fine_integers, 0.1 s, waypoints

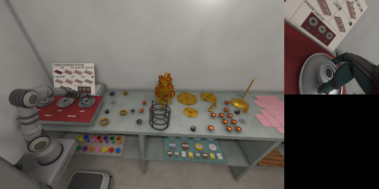R 508 -60 963, 5 -5 -100, 92 -38 7, 70, tips 12 -3 105, 18 79 106, 3 80 105. Base. Camera -296 -656 1678, 78 9 -61, 9 -100 -4
50765,-5954,96254,25545,17046,238,6964,1186,-277,10463,1789,7907,10562,286,7986,10539,0,0,0

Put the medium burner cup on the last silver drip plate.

50764,-6015,97184,25629,17098,354,8060,1235,-979,10363,1788,8809,10461,285,8890,10540,0,0,0
